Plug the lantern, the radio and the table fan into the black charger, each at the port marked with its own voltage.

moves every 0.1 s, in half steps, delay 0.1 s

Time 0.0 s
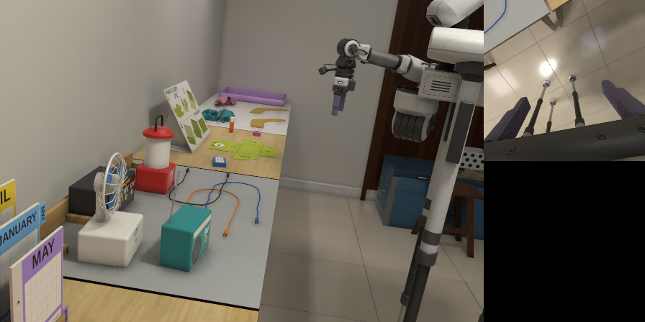C517 R595574680500600499535501594110e682533696

hold
R494502492500502500500
R484506477499506498500
R468512458499512496500
R456518444497516495500
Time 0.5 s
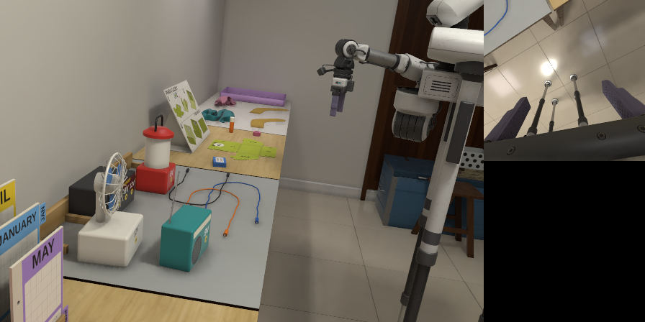C517 R593575677501600498538501592110e680532696

R445522430497520495500e414486526
R439524421495522495500e392510538
R437524414495524495500e381508531
R435524413495524495500e378508522
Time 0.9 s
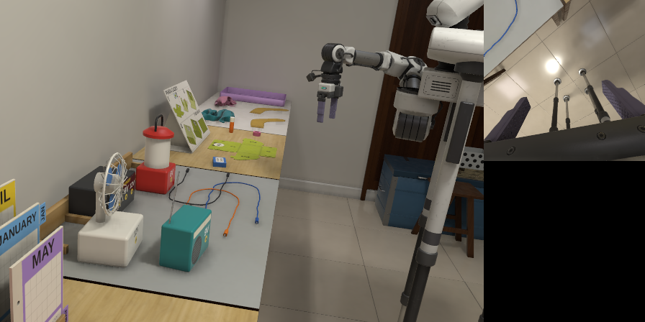C517 R580580659506600495554501584110e656529703

R435524413493524494500e373516514
R433526413493524494500e371528509
R433526415493524494500e379514495
R433524413493524496500e388508485
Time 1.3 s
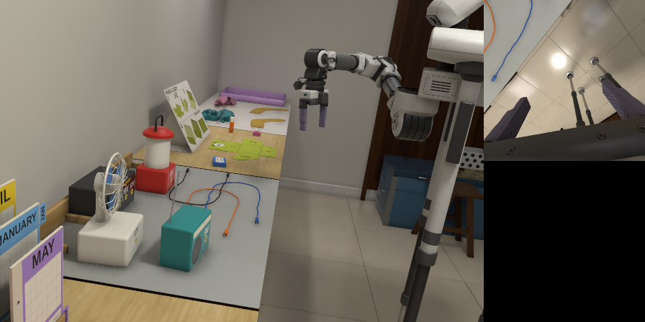C517 R568585643510599491566500575110e635532705

R435522413493526496500e389524481
R435524415493526496500e394528476
R433526415493524496500e402514466
R431524414492524498500e410502458
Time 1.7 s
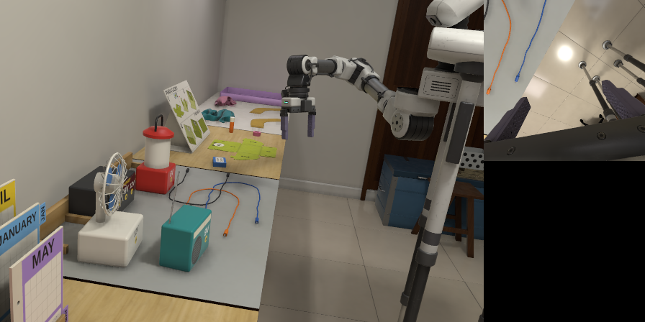C517 R554590625512598484579500562110e611536700

R433522415492524498500e417504456
R433524415490524497500e422508453
R433524415490524497500
R431524414490524497500
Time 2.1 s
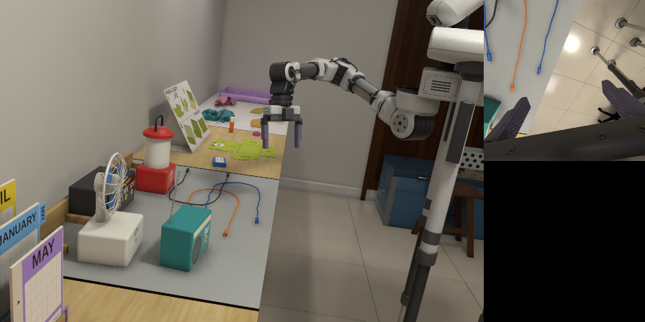C517 R540595606512597477588500547110e592537691

R431524414492524498500
R431524414492526500500
R431524414490526499500
R430524416490524499500
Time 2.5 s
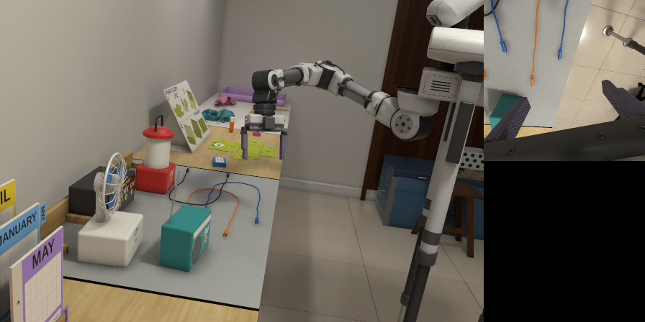C517 R524601585510594469596500528110e574542675

R430522416489524501500
R430522416491526502500
R428522417491526502500
R428522415489524501500
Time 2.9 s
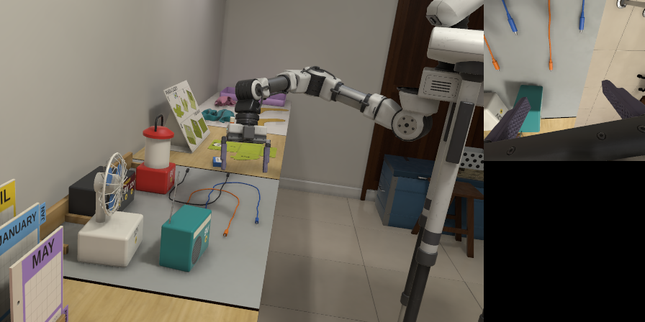C517 R512606569505593463599500513110e566545664

R428524415489524501500
R430526416491524502500
R432530416491524504500
R432532418491524504500
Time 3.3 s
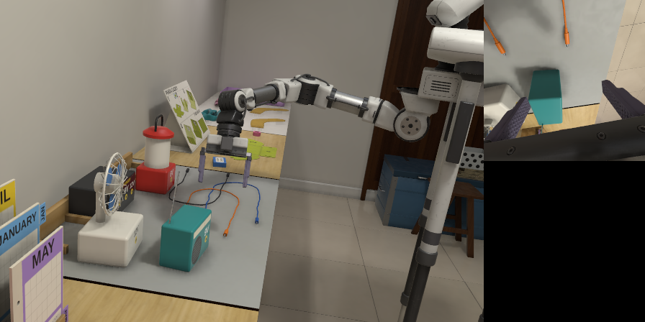C517 R497611551499590457600499496110e557551647

R436530424491522504500
R444528432491520502500
R454524448493516502500
R465518463495512503500
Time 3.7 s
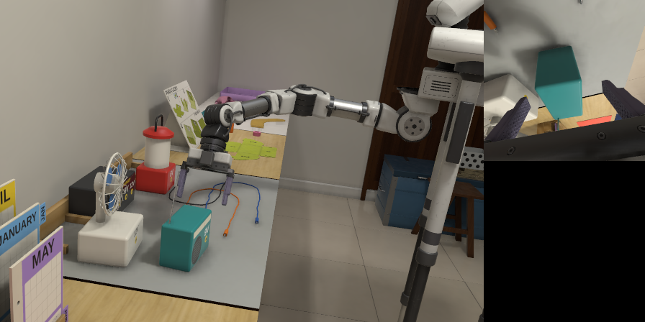C517 R486618535492587452598499481110e553558629

R477508479
hold
R496500499499502502500
hold
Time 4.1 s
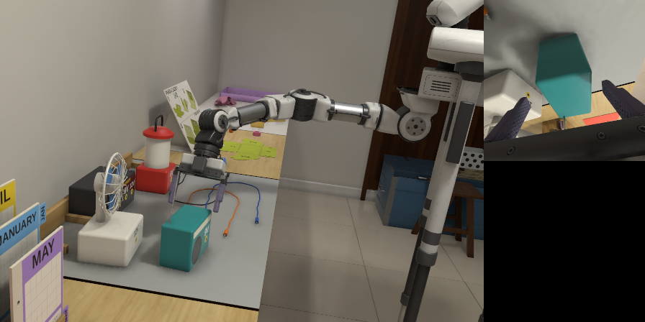C517 R482620530489587452597500477110e552561622

R499500502
hold
R502498501
R504498501 B501501500
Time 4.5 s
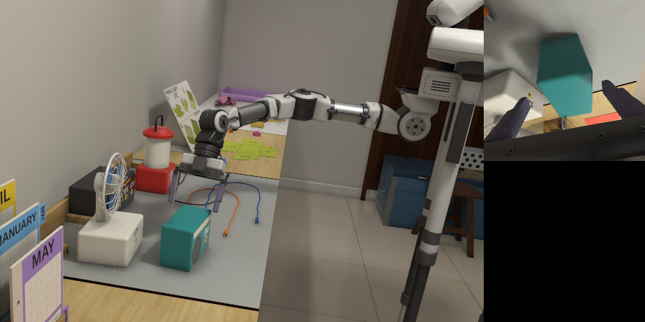C517 R482620531488587452597500476110e552561623

R506500500 B503501500
R508502500 B504502500
R510502501 B506503500
R514500502 B507504500
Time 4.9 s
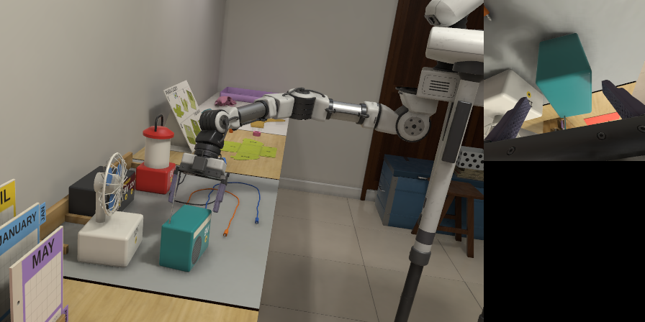C517 R482620531488587451597500476110e551560624

R516500502e502486515 B508504500
R520500504 B509504500
R522498502 B510505500
R524502503 B511505500
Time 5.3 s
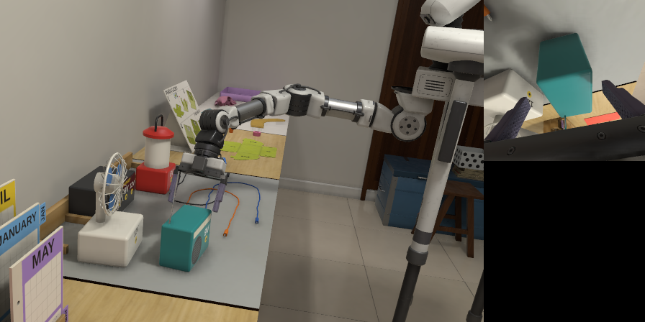C517 R482620531488587451597500476110e547557627

R525502501 B512506499
R529500502 B513506499
R528500504 B513507500
R531500502 B514507500
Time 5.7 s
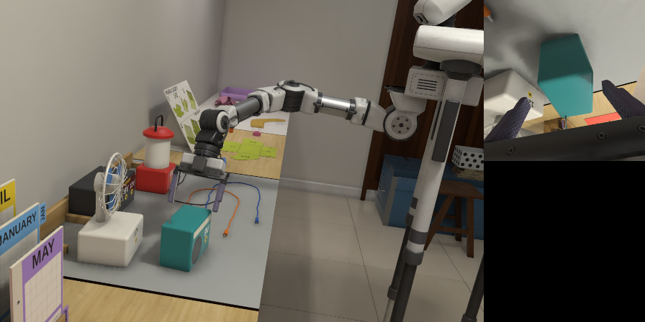C517 R482620531488587452597500476110e542555631

R533500501 B515507500
R532500503 B515507500
R532500503 B515508500
R532500503 B515508500
